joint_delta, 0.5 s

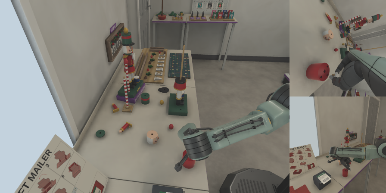R joints -30 32 53 -41 -110 69, 559 130 94, -47 -30 -83, 56 -83 -1, 6, tips 20 38 148, 21 73 150, 8 53 78, -14 51 69. Torso joints 776. Base. Camera 654 651 739, 18 -77 -61, -98 -20 -3

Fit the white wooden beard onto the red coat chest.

R496514473499504496494t501506499i501494499m500501499r500500499 B500500500
